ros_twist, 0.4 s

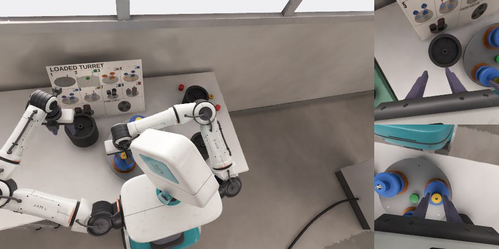R 296 125 151, 0 0 -100, -1 100 0, 42. L 438 346 203, 1 0 -100, -20 -98 -1, 57. Base. Camera -26 146 1196, 35 -30 -89, -28 -94 20

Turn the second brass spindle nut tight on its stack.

right_twist: {linear: {x: 0.000, y: 0.000, z: -0.002}, angular: {x: 0.01, y: 0.00, z: 2.01}}
right_gripper: {position: 0.042}
left_twist: {linear: {x: 0.000, y: 0.000, z: 0.000}, angular: {x: 0.00, y: 0.00, z: 0.00}}
left_gripper: {position: 0.057}
cmd_vel: {linear: {x: 0.000, y: 0.000}, angular: {z: 0.000}}
